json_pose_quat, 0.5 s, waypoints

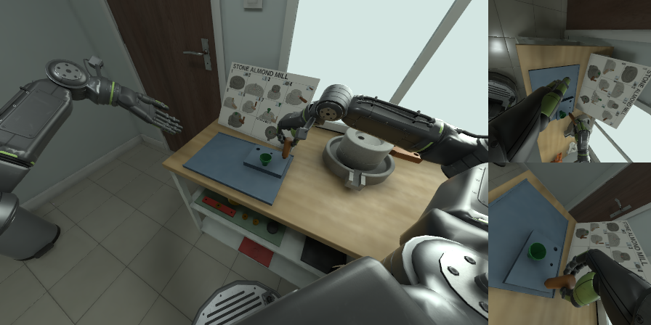R 479 -350 114, 12 -23 -96, 91 42 1, 23, tips 15 28 124, 24 65 125, 7 67 125, -10 40 58, -21 41 53. L 621 -9 262, -9 -100 4, -26 6 96, 30, tips 56 -104 75, 27 -144 97, 4 -154 102, -18 -145 97, -40 -124 85. Base. Camera 98 -31 480, 66 -25 -71, -36 -93 0
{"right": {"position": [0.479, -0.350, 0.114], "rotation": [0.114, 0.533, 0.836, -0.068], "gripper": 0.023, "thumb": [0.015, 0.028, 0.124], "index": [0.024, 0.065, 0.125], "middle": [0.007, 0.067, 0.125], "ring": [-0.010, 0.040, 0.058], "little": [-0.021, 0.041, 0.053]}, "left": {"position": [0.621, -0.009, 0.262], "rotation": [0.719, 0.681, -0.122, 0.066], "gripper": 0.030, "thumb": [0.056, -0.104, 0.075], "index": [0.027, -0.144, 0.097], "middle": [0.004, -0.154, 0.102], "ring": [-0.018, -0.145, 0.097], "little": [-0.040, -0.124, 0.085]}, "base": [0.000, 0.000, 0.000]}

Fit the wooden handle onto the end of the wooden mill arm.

{"right": {"position": [0.455, -0.390, 0.187], "rotation": [0.109, 0.579, 0.804, -0.073], "gripper": 0.008, "thumb": [0.016, 0.041, 0.121], "index": [0.023, 0.059, 0.123], "middle": [0.006, 0.061, 0.124], "ring": [-0.011, 0.042, 0.056], "little": [-0.021, 0.041, 0.051]}, "left": {"thumb": [0.056, -0.104, 0.074], "index": [0.026, -0.143, 0.097], "little": [-0.040, -0.124, 0.084]}}
